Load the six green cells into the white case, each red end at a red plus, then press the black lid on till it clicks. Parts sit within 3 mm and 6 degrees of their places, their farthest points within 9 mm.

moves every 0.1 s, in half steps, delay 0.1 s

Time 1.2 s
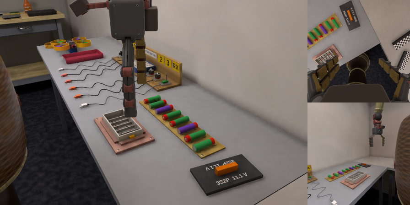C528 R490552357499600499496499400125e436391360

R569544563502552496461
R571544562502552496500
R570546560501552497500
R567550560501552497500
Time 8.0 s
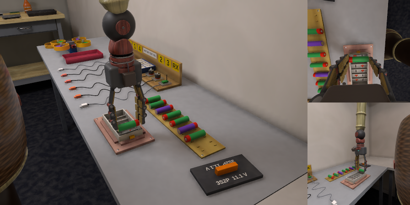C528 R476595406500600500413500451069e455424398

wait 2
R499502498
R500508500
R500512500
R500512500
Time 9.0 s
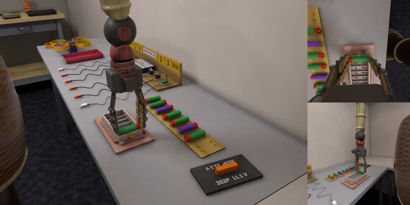C528 R477598407500600500413500451069e456427398

hold
R500498500
hold
hold
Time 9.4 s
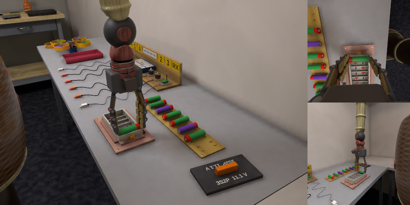C528 R477598407500600500413500451069e456427398

hold
R497496499
hold
hold
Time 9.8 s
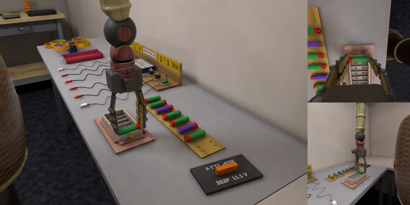C528 R477598407500600500413500451069e456427398

hold
R497496499500500500514
hold
hold
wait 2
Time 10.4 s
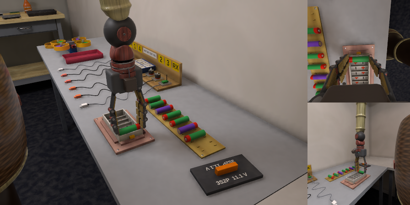C528 R477598407500600500413500451072e456427398

hold
R497494502
R490478511
R485466518
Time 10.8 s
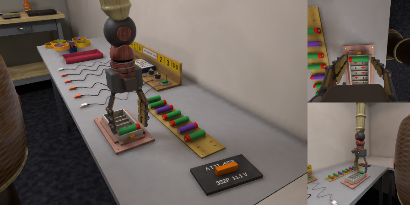C528 R477598407500600500413500451083e456427398

R488476515
R494490506
hold
R502498499501500502460
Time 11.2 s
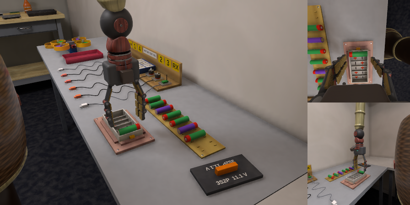C528 R474594409501600500413500451083e453423400

R499498498501500502460
R497498499500500500460
hold
R497496499500500500462
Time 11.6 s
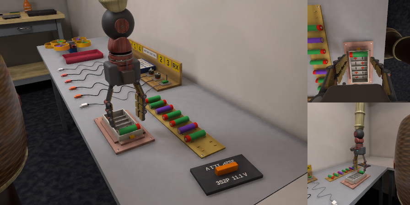C528 R475594409500600500413500451073e453423400

hold
hold
hold
hold
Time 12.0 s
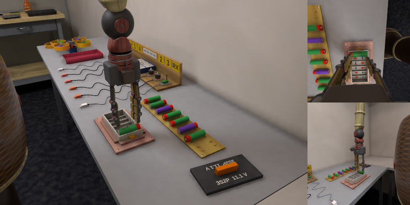C528 R475594409500600500413500451043e453423400

hold
R497500499
R497510499
R497522499
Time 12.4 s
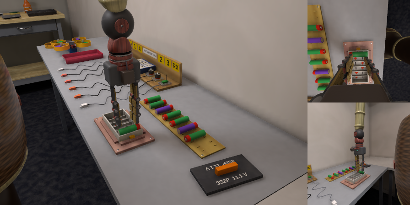C528 R475594409500600500413500451039e454423400

R497528499
R497532499
R497538499
R498538497
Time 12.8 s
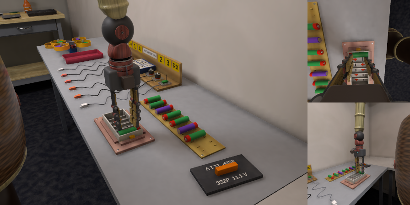C528 R475599410500600500413500451040e455427401

hold
R496524493
hold
hold
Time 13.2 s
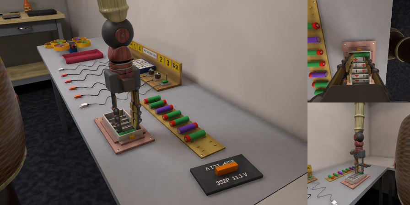C528 R475600410501600500413501451041e456429401

R496504493499500503503
R496484493
R498474492
R511466495501500502540
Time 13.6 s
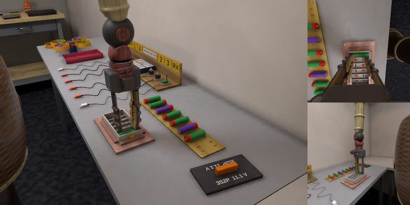C528 R475599410500600500413500451039e455428401

R538474493500500500540
R570482492500500500540
R593490490500500500534
R604494490
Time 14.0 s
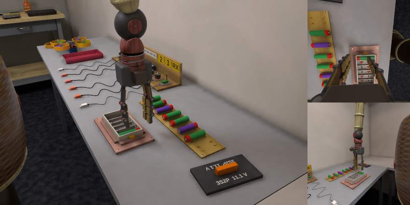C528 R486594408500600500413500451062e457425398

R606496489
R606496489500502500500
R603496488
R597498490
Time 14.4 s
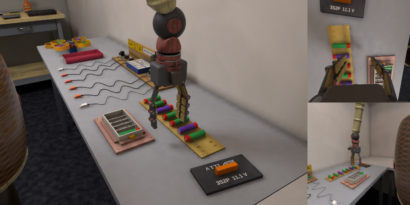C528 R510594406499600500413499452083e464431393

R584504491
R562510495
R533516496
R511516498
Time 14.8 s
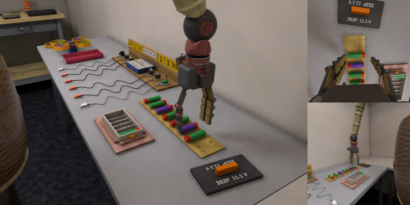C528 R526597404499600500413499452083e470439390

R497510499
R497500499501500497500
hold
hold
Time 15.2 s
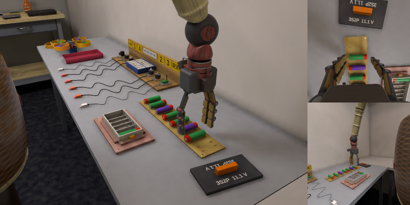C528 R527599404500600500412500452083e471442390

R498512501
R501526502
R498526501
R500514500499502498500
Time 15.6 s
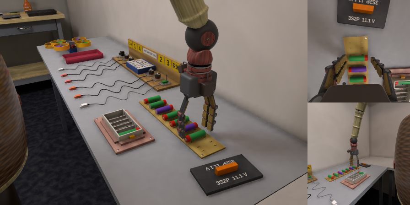C528 R527603404500600500412500452083e472445390

R497504499
hold
hold
R497496499500500500480
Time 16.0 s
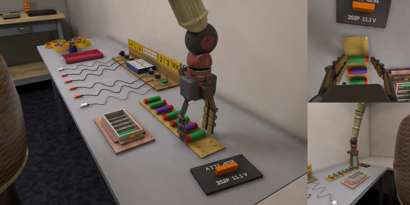C528 R528604404500600499412500452083e472447391

hold
hold
hold
hold
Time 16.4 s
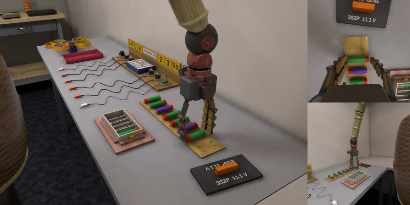C528 R528604404500600499412500452075e472447390

hold
hold
hold
R498494501502500499493
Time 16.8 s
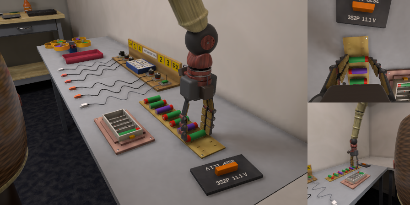C528 R528604404500600499412500452069e472447390

R498482501502500499504
R496464500500500500500
R488444503
R475434506
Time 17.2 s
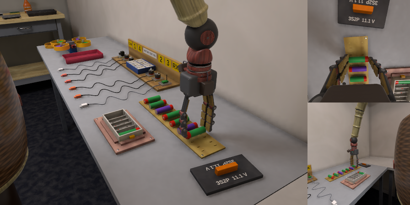C528 R527600404500600500412500452069e471444390

R442446512
R411468519
R394486525
R392492526500498500500
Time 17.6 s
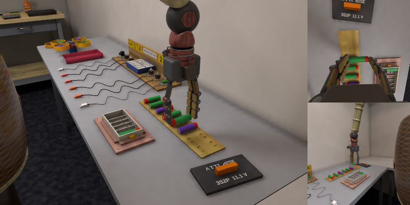C528 R510591408501600500412501452069e463429394

R391498525
R390498523
R391498525
R393498524499498503500
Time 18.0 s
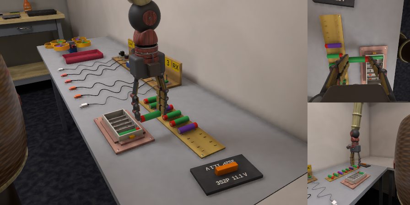C528 R490591413501600500413501452069e456424398

R405504521
R424510518
R452516510
R479516504
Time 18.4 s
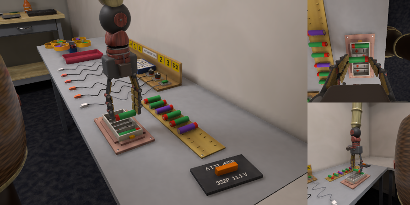C528 R471592417501600499413500451069e450422405

R493510500
hold
hold
hold
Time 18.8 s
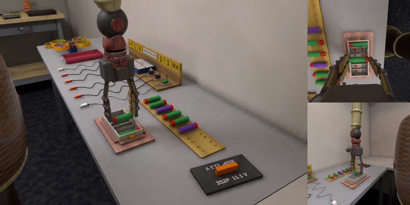C528 R470595418500600500413500451069e450424407

R499496498
hold
R501498497
hold
